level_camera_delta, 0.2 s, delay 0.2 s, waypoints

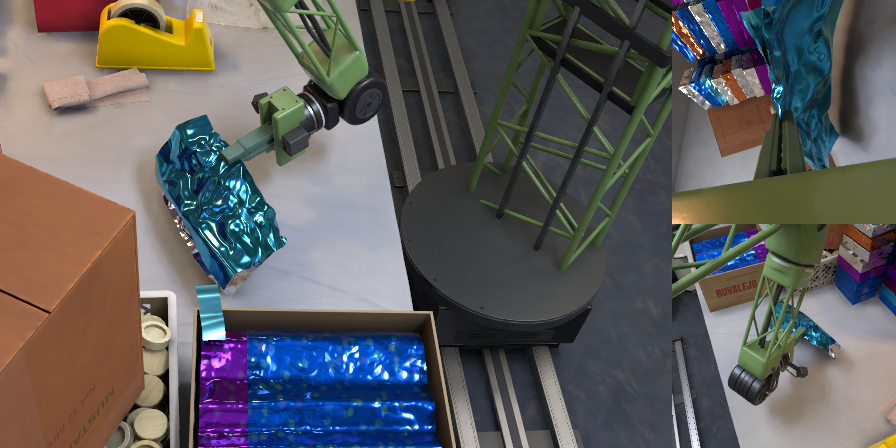R -48 955 960, -77 16 -62, 13 99 10, 2. Base. Camera 1821, 9 74 67, 99 -13 0

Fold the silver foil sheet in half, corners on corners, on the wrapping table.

R550550540516499481498 B500500500
